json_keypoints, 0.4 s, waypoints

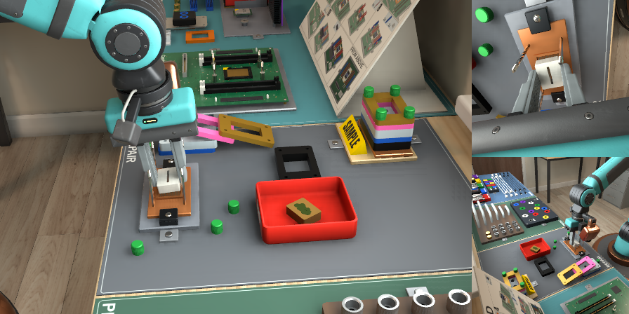R 512 266 41, 6 12 -99, -91 -41 -10, 29. Camera 851 -328 506, -31 78 -55, 94 35 -3
{"arm": {"points": [504.4, 252.2, 159.5, 533.9, 276.1, 43.0, 489.5, 256.2, 38.0]}}

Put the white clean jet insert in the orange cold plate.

{"arm": {"points": [503.8, 248.8, 152.4, 520.7, 267.5, 34.7, 502.2, 259.2, 32.5]}}
